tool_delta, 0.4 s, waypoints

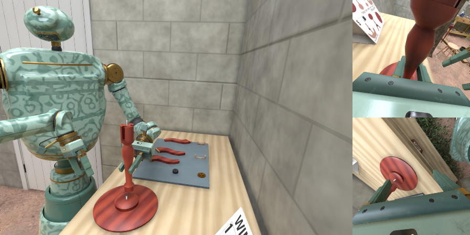R -325 394 589, 40 90 -16, -69 41 60, 110. L -157 352 558, -27 34 -90, -96 0 29, 28. Base. Camera 505, 1 27 96, 100 -4 0

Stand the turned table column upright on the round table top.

R500500500 L500502508500500500472 B500500500
